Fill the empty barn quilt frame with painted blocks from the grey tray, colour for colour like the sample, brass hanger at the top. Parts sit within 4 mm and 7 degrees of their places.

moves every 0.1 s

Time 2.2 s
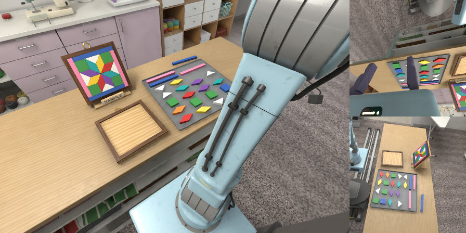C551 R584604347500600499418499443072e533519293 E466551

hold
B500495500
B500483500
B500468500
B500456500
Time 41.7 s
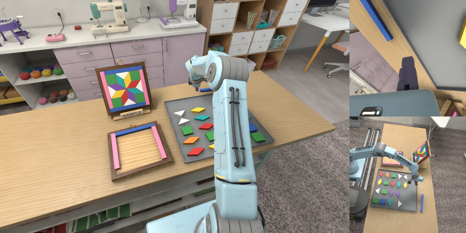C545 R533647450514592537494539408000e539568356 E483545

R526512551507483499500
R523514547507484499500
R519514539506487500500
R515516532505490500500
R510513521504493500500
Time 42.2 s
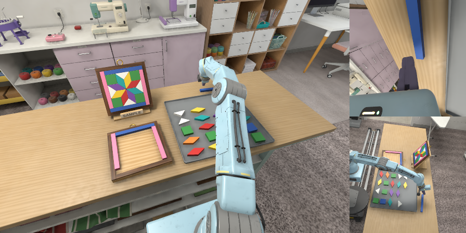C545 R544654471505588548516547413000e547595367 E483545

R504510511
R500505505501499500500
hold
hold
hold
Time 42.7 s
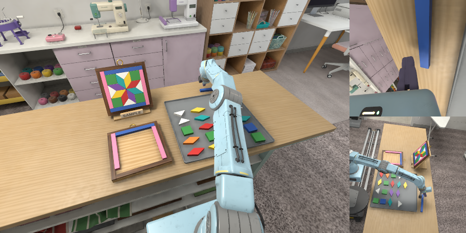C545 R546658476503586551521549415000e547601369 E483545

R500500500
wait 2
R499505500
R499510500
R499512500
R500510500
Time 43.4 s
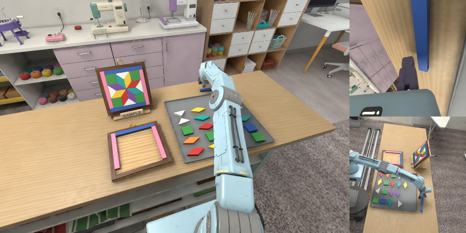C545 R545661476503586551521549415000e547603369 E483545

R500507500
R500504500
R500501499
R501501497
R502500495
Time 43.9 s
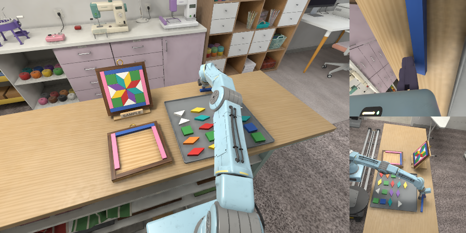C545 R545663475503586551521549415000e548602369 E483545

R502500492
R501499489
R502500488
R502500490
R501500492
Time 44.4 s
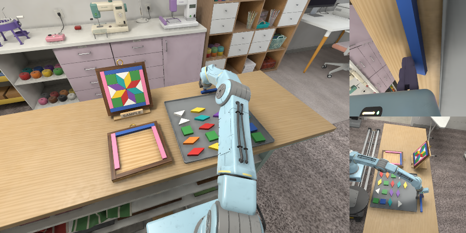C545 R546663470503586551521549415000e551593366 E483545

R500500495
hold
hold
hold
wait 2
R500494499
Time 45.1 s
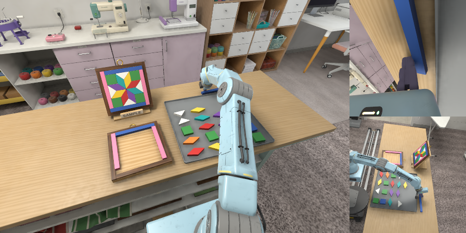C545 R547663469503586551521549415000e552591366 E483545

R500489499499500500526
R501489498498500499500
R502494496495499496500
R505497491488497491500
R506499486483497487500
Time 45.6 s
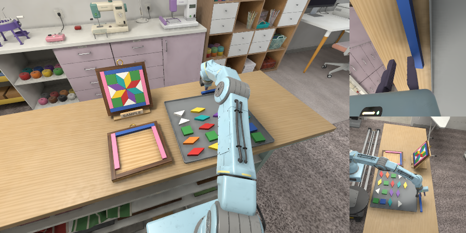C545 R548659466510591539527536411026e549591366 E483545

R506500485482497486500
R505500487484497487500
R504500491490498491500
R502501495495499496500
hold
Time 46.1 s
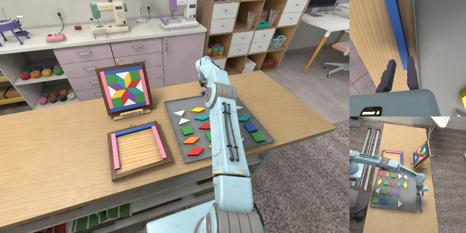C545 R551659461524595522534513407026e541597369 E483545

R500501500
hold
hold
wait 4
R501505500500500499500
R502510501
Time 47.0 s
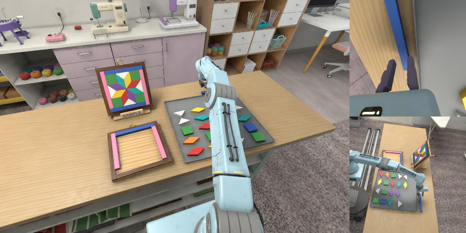C545 R551659461524594522534513407026e541598369 E483545

R502512501
R501509500
R500506500
R500504500
R500502500
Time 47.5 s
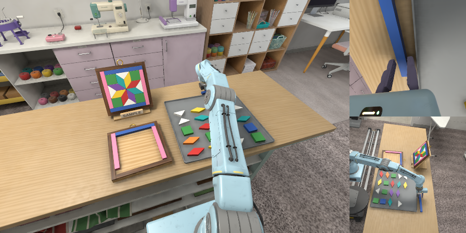C545 R551664461525594522534512407026e541600369 E483545

hold
R500501500500500500486
hold
R500500500
hold
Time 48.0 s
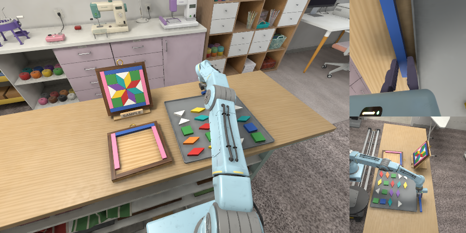C545 R551664461525594522534513407019e541600369 E483545

hold
hold
hold
R500500500500500500490
hold
hold
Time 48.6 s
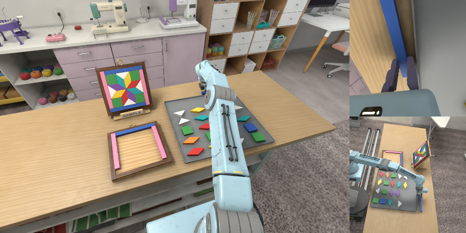C545 R551664461525594522534513407018e541601369 E483545

hold
hold
R500492500
R499484499
R498480496
R497482492499500500500
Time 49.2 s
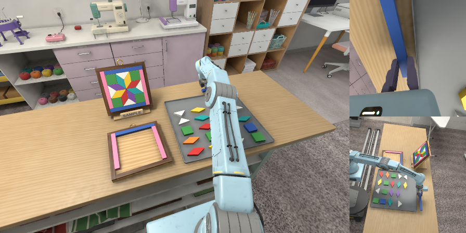C545 R551658460525594522535512407018e541596368 E483545

R493487483498500499500
R489492473497500499500e505459486
R485498464497500499500
R484505461496500499500
R484508464496500499500
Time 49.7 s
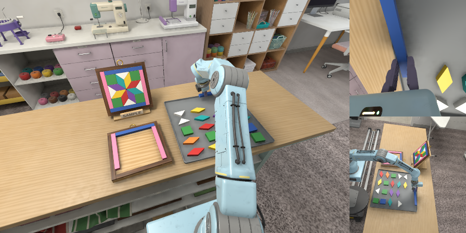C545 R544657443526595516535507407018e542576361 E483545

R488508473497500499500
R493507483
R496506492
R499506498
R500507500
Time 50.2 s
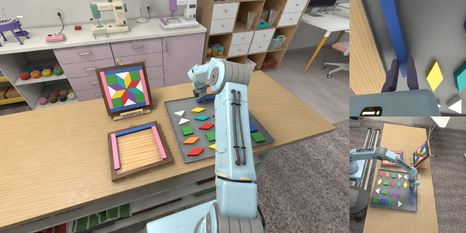C545 R541660436527595515535505406018e541571358 E483545

R501507500
R501505500
R500503500
R500502500
hold
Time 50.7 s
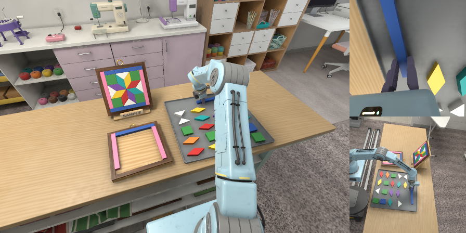C545 R541663436527595515535505406018e541572359 E483545

hold
hold
R500500501500500500510
R500500501500500500508
hold
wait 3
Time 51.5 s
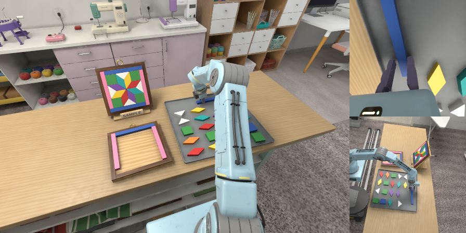C545 R541663437527595515535505406026e541573359 E483545

R500494499
R500487499500500500497
R503481501499500501500
R507479503498500503500
R516483505497500506500
